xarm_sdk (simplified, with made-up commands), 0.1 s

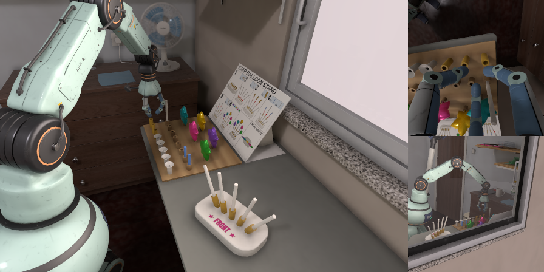R 504 250 103, -1 -2 -100, 94 35 -2, 30, tips 0 -23 147, 20 11 146, -20 12 147. Base. Camera -148 -546 652, 66 51 -56, 62 -78 3
arm.set_servo_cartesian([504.0, 249.6, 102.9, -179.1, 0.9, 110.3])
arm.set_gripper_position(179)
arm.move_thumb(0.0, -23.2, 147.0)
arm.move_index(19.7, 11.3, 146.4)
arm.move_middle(-20.0, 11.7, 146.8)
base.move(0.0, 0.0, 0.0)

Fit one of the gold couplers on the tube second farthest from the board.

arm.set_servo_cartesian([512.7, 268.7, 91.1, -180.0, -0.1, 109.6])
arm.set_gripper_position(180)
arm.move_thumb(0.0, -23.4, 147.1)
arm.move_index(20.3, 11.3, 147.2)
arm.move_middle(-20.1, 11.7, 146.8)
base.move(-0.1, 0.0, 0.0)
